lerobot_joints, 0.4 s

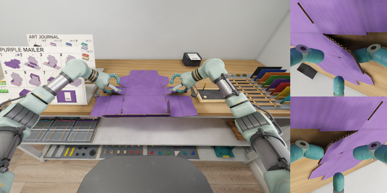R joints 60 31 -37 75 108 -96 -25, 656 -164 36, 29 60 -74, 6 76 65, 47, tips 0 -32 132, 27 16 132, -27 15 132. L joints 69 38 -58 76 115 -79 -29, 654 162 36, 30 -60 -74, -6 76 -65, 47, tips 0 31 133, 27 -15 132, -27 -15 133. Torso joints 233. Base. Head 0 43. Camera 110 0 474, 73 0 -68, 0 -100 0
{"right_j1.pos": 60.1, "right_j2.pos": 30.8, "right_j3.pos": -36.9, "right_j4.pos": 74.6, "right_j5.pos": 108.0, "right_j6.pos": -96.2, "right_j7.pos": -24.7, "right_grip.pos": 33, "right_thumb_x.pos": 0.0, "right_thumb_y.pos": -31.9, "right_thumb_z.pos": 132.4, "right_index_x.pos": 27.0, "right_index_y.pos": 15.6, "right_index_z.pos": 132.2, "right_middle_x.pos": -27.0, "right_middle_y.pos": 15.5, "right_middle_z.pos": 132.3, "left_j1.pos": 68.9, "left_j2.pos": 38.0, "left_j3.pos": -58.4, "left_j4.pos": 75.9, "left_j5.pos": 114.6, "left_j6.pos": -78.9, "left_j7.pos": -29.0, "left_grip.pos": 33, "left_thumb_x.pos": 0.0, "left_thumb_y.pos": 31.1, "left_thumb_z.pos": 133.4, "left_index_x.pos": 27.5, "left_index_y.pos": -15.4, "left_index_z.pos": 132.3, "left_middle_x.pos": -27.2, "left_middle_y.pos": -15.4, "left_middle_z.pos": 132.7, "t1.pos": 232.8, "forward.pos": 0.0, "left.pos": 0.0, "turn_left.pos": 0.0, "pan.pos": -0.1, "tilt.pos": 42.6}

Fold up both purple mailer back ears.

{"right_j1.pos": 63.3, "right_j2.pos": 29.3, "right_j3.pos": -39.0, "right_j4.pos": 76.5, "right_j5.pos": 107.9, "right_j6.pos": -97.4, "right_j7.pos": -19.1, "right_grip.pos": 33, "right_thumb_x.pos": 0.0, "right_thumb_y.pos": -31.3, "right_thumb_z.pos": 132.3, "right_index_x.pos": 27.0, "right_index_y.pos": 15.4, "right_index_z.pos": 131.9, "right_middle_x.pos": -26.7, "right_middle_y.pos": 15.3, "right_middle_z.pos": 132.3, "left_j1.pos": 72.3, "left_j2.pos": 36.2, "left_j3.pos": -60.0, "left_j4.pos": 77.6, "left_j5.pos": 113.7, "left_j6.pos": -80.3, "left_j7.pos": -23.5, "left_grip.pos": 33, "left_thumb_x.pos": 0.0, "left_thumb_y.pos": 30.5, "left_thumb_z.pos": 133.3, "left_index_x.pos": 27.8, "left_index_y.pos": -15.5, "left_index_z.pos": 132.4, "left_middle_x.pos": -27.7, "left_middle_y.pos": -16.2, "left_middle_z.pos": 132.2, "t1.pos": 232.9, "forward.pos": -0.1, "left.pos": 0.0, "turn_left.pos": 0.0, "pan.pos": -0.1, "tilt.pos": 42.6}
